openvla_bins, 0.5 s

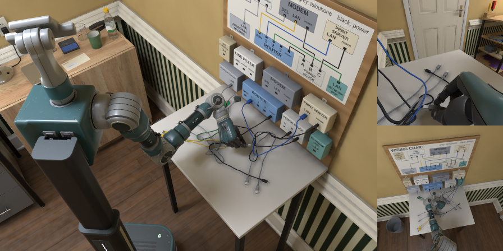R 236 82 1477, 66 57 49, -13 73 -68, 0, tips 15 36 125, 18 55 126, 7 44 65, -9 41 58, -21 41 52. Base. Camera 1248, -8 -64 -76

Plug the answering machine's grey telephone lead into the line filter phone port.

102 80 96 75 95 122 0 128 135 125 129 121 125 128 128 127 127 129 127 128 128 127 128 128 128
